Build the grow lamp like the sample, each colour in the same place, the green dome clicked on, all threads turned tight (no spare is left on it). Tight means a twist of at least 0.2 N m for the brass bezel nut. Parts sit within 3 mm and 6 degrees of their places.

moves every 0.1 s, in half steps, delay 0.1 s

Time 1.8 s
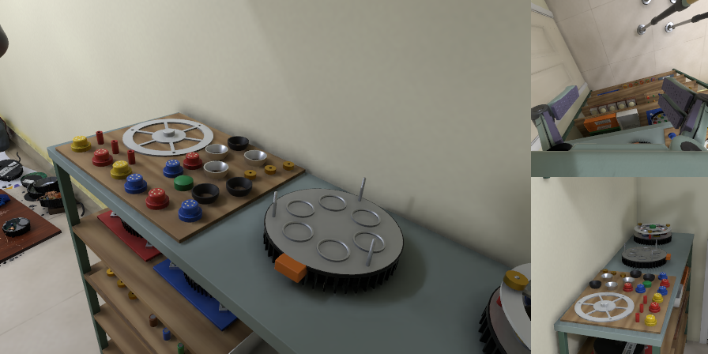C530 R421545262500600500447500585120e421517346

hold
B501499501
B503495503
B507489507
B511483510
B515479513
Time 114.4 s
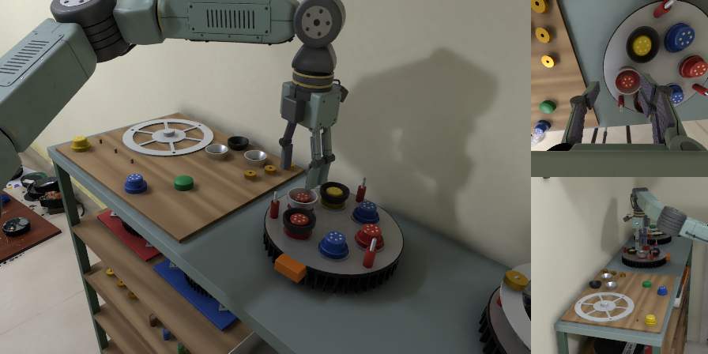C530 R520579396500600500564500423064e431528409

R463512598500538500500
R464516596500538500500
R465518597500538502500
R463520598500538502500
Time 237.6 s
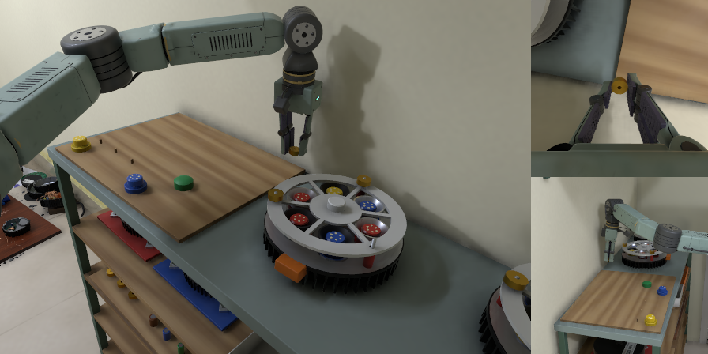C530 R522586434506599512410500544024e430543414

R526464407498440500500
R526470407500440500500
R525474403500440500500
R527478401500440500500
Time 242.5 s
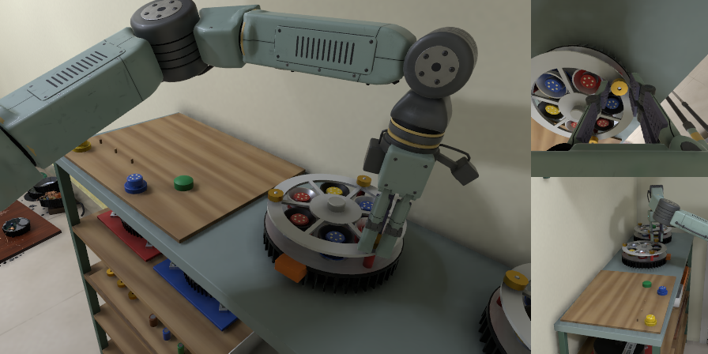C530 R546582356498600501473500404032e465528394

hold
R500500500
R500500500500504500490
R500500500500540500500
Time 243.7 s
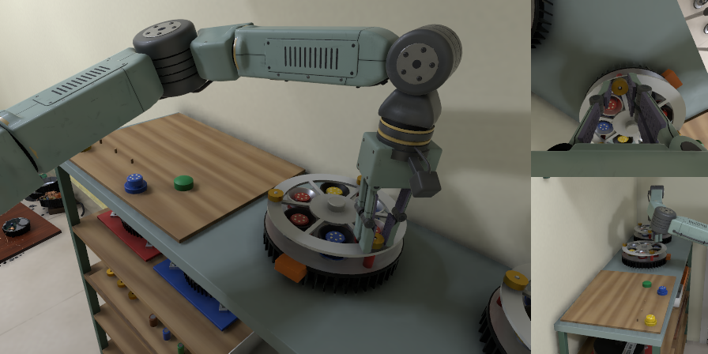C530 R546583355500600500400500497024e467536396

R498502500500608500500
R498502500500608500500
R498502500500610500500e502502500
R498502500500610500500e498490499
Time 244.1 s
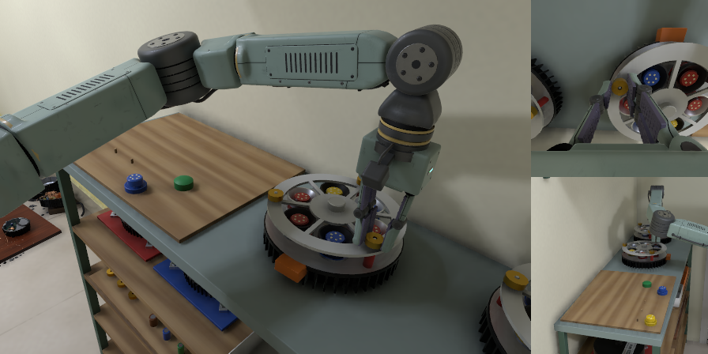C530 R546583355500600500434500576024e468540397

R498502500500608500500
R499502502500606500500
R499502502500600500506
R500502502500528502500
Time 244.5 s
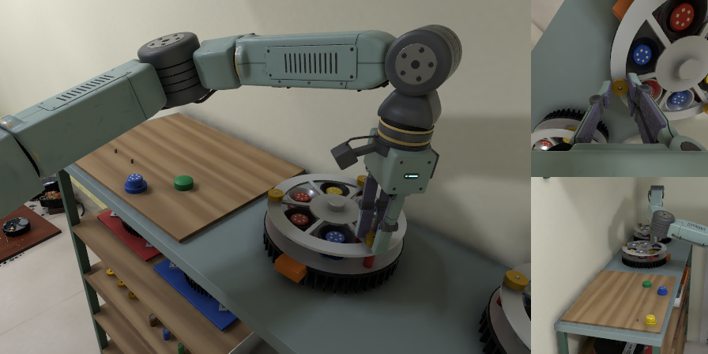C530 R546583355500600500497500600024e468540397

R500500500500444502500
R500498498500398500500
R500500500500388500500
R500500500500388500500
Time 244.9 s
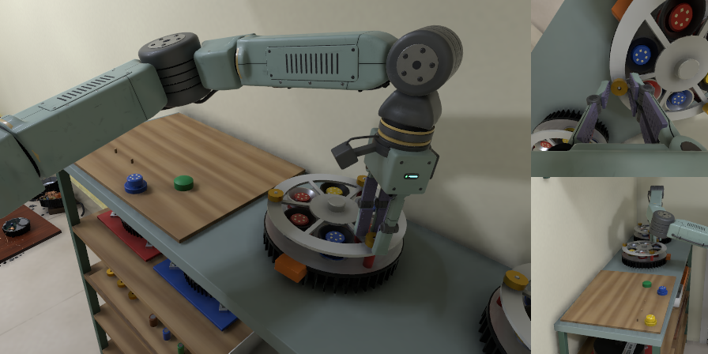C530 R546583355500600500478500598031e467539397

R500500500500384500500
R500500500500388500500
R500500502500388500500
R500500500500388500500
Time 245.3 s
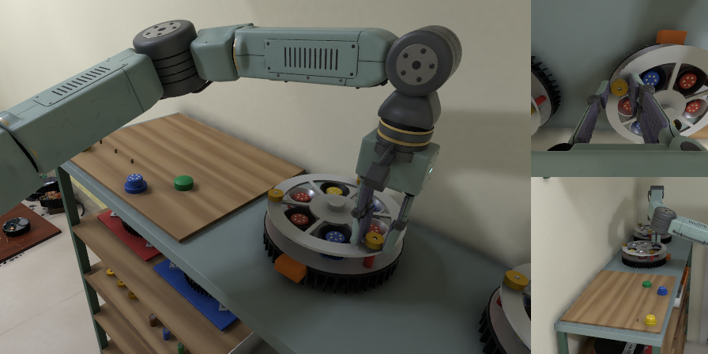C530 R546583355500600500413500550031e466535396

R500500500500386500500
R500500500500386500500
R500498500500386500500
R500498500500388500500e500494498
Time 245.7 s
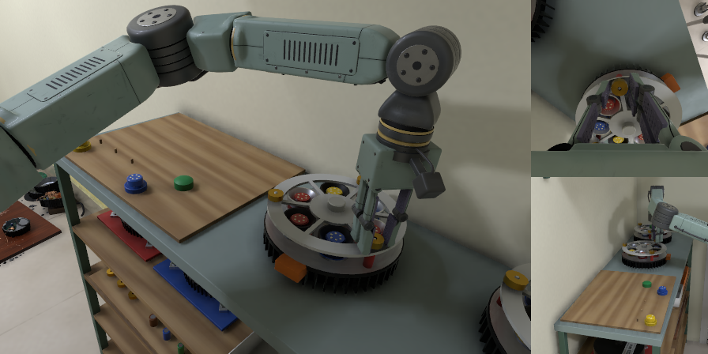C530 R546583355500600500405500470030e465530395

R500500500500386500500
R500502500500386500500e503508503
R500500500500386500500e502506501
R500500500500386500500
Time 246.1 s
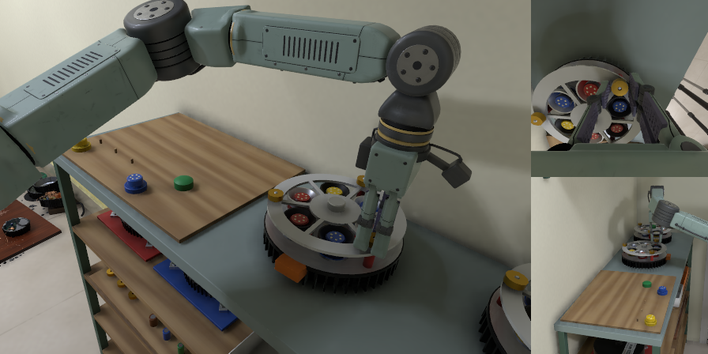C530 R546583355500600500466500406031e465530395

R500500502500388502500e502502500
R500498500500388500500
R500502500500386500500e500504502
R498500500502388500500e500506502
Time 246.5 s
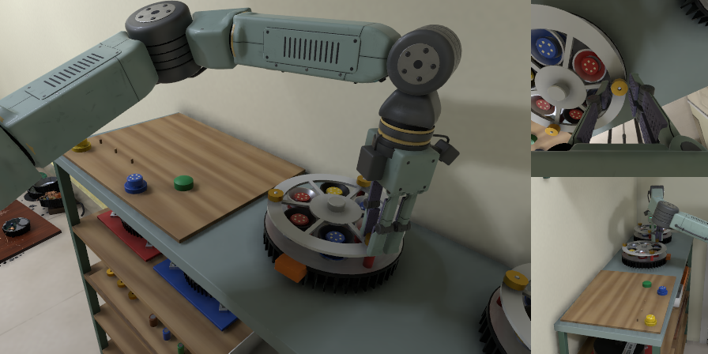C530 R546583355500600499537500407031e465529394

R500500500500388500500
R500500500500388500500e500496498
R500500500500384500500e502502500
R500500500500386500500
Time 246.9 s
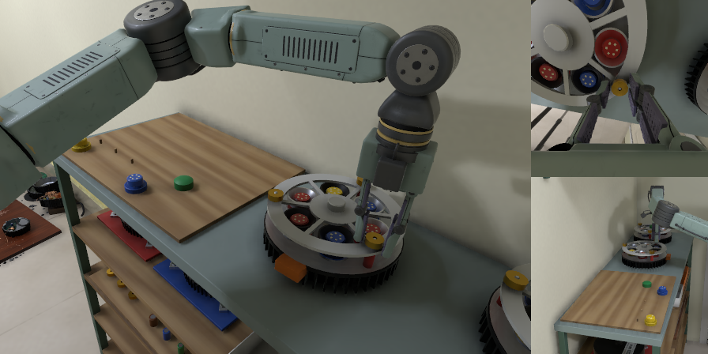C530 R546583355500600500593500464030e464529394

R500500500500388500500e502502500
R500498500500388500500e502506501
R500500500500390500500
R500500500500428500500
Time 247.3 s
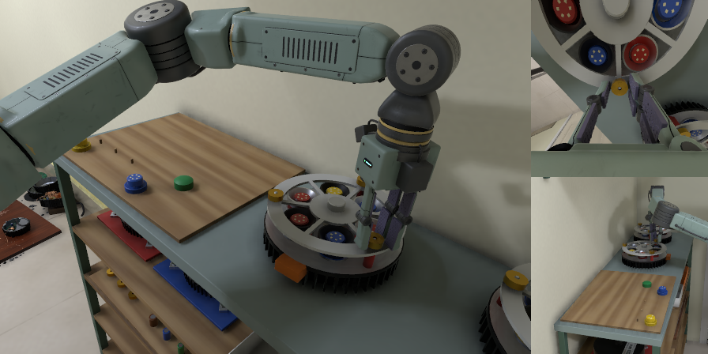C530 R546583355500600500590500544031e465529395

R500500500500470500500
hold
hold
R500500498500546500492
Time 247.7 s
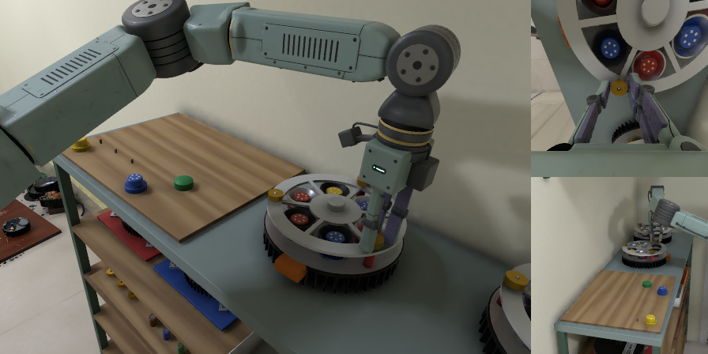C530 R546583355500600500571500571031e464527394

R500500498500592500500
R500500500500612500500
R502500501500612500500
R502500501500614500500
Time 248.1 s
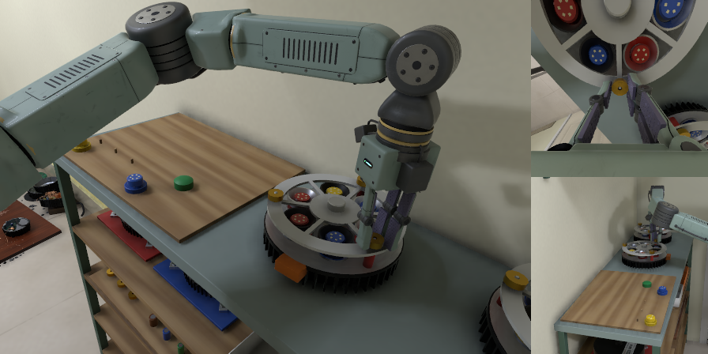C530 R545583355500600500599500516025e465532395

R502500501500616500496e510530506
R502500501500616500500
R502500500498612500500
R502500500498614499500
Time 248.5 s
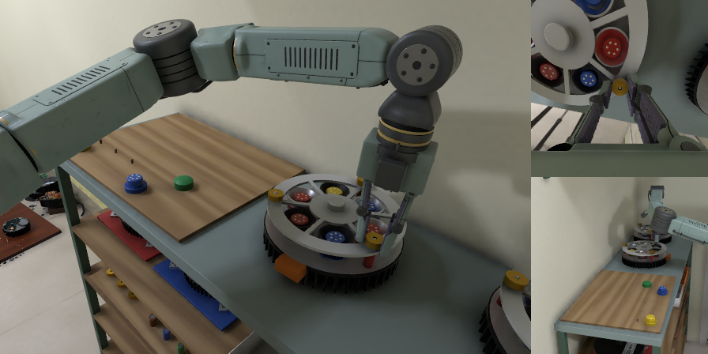C530 R545583355499600500584501446024e467536396

R502500500500612498500
R502500500500614498500
R502500500500614500500e500500500
R500500500500614500500
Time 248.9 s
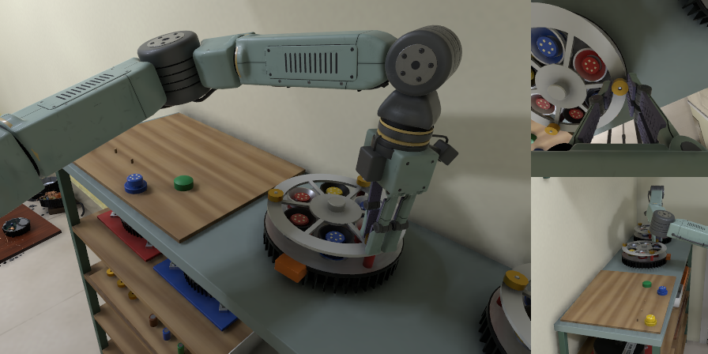C530 R546583355500600500518500402024e467540397

R500500500498612500500
R500500500498614500500
R500500498500614500500e496490499
R500500498500614500500
